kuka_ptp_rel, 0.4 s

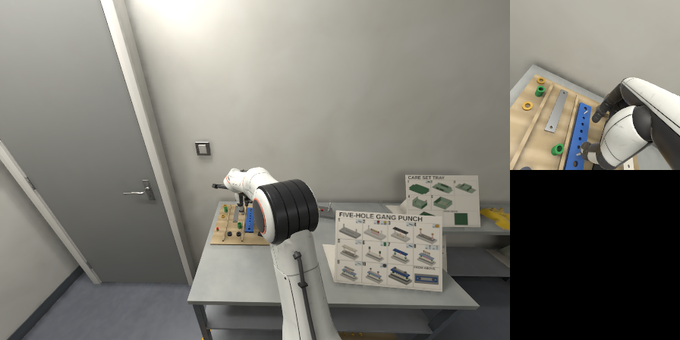R joints -4 26 91 -49 43 49, 758 -16 137, 0 -3 -100, 85 -52 1, 27, tips 21 33 176, 21 100 178, 9 62 105, -14 57 94, -30 55 84. Torso joints 510. Base. Camera 30 132 756, 85 -24 -46, -27 -96 0

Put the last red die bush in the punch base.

PTP_REL {A1 -9.07, A2 2.55, A3 -3.19, A4 -4.48, A5 6.71, A6 7.28}
GRIP(27.0)
